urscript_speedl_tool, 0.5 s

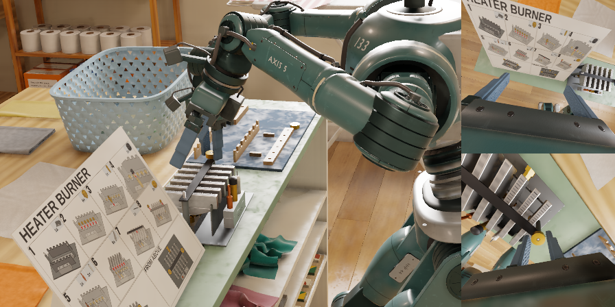R -79 680 1573, 0 100 -1, -65 0 76, 32. L -92 479 1140, -46 88 11, 25 1 97, 110. Base. Camera 792, -2 40 92, 100 5 0

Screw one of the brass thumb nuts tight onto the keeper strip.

speedl(in_tool([0.000, 0.000, 0.000, 0.00, 0.02, -2.09]), a=5) # right
rq_move(182) # right
speedl(in_tool([0.000, 0.000, 0.000, 0.00, 0.00, 0.00]), a=5) # left
rq_move(0) # left
set_base([0.000, 0.000, 0.000])
